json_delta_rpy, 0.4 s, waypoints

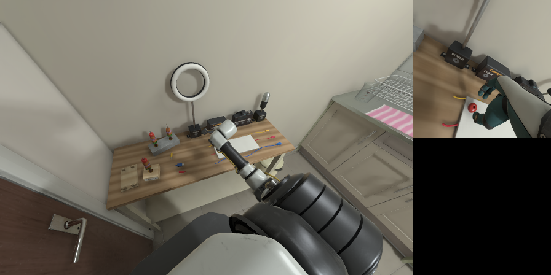R 464 -428 66, 1 1 -100, 86 -51 0, 38, tips 15 20 125, 24 73 126, 6 73 125, -10 40 66, -21 39 60. Base. Head -36 47. Camera 55 -51 697, 55 -39 -74, -59 -81 0

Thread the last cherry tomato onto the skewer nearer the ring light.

{"arm": {"position": {"x": 0.6, "y": -1.0, "z": -14.5}, "rotation": {"roll": 0.0, "pitch": 0.0, "yaw": -0.2}, "grip": 0.36, "thumb": {"thumb_x": -0.1, "thumb_y": 3.1, "thumb_z": 0.0}, "index": {"index_x": 0.0, "index_y": -3.0, "index_z": 0.0}, "middle": {"middle_x": 0.0, "middle_y": -2.5, "middle_z": 0.0}, "ring": {"ring_x": 0.0, "ring_y": 0.0, "ring_z": -0.3}, "little": {"little_x": 0.3, "little_y": 0.0, "little_z": 0.0}}}
